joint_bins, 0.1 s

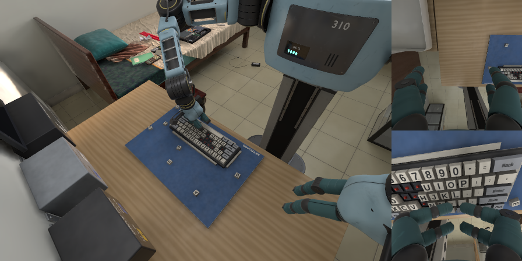R joints 90 63 -111 114 -87 78 -34, 360 -248 47, -25 3 -97, -11 -99 0, 9, tips 19 -13 109, 19 12 109, -19 12 109, -19 -12 109. L joints 113 40 -99 83 -73 99 -48, 524 212 296, 0 0 -100, 0 -100 0, 112, tips 19 66 131, 19 -66 131, -19 -66 131, -19 66 131. Torso joints 690. Base. Camera 682 109 606, -40 -47 -79, -68 73 -9

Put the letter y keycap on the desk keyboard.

127 149 129 130 129 125 143 30 128 128 128 128 128 128 128 128 128 128 128 128 128 128 128 128 128 128 128 255 128 128 128 128 128 128 128 128 128 128 128 128 128 128 128 128
